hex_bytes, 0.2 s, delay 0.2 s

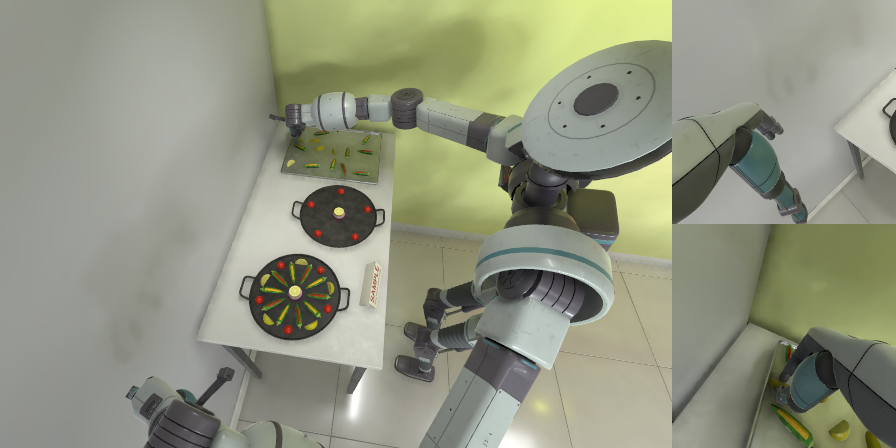R -156 1041 1218, -11 99 4, 25 -1 97, 0, tips 22 43 153, 24 73 155, 9 54 84. L -301 775 70, 0 100 0, 93 0 -37, 119, tips 21 13 152, 30 -130 154, 6 -130 154. Base. Camera 1925, 3 82 57, 100 -3 0

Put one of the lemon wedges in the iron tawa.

7677466BE80C80579EFFF800800800800800800800800800800800800800800800000800800800800800800800800800800800800
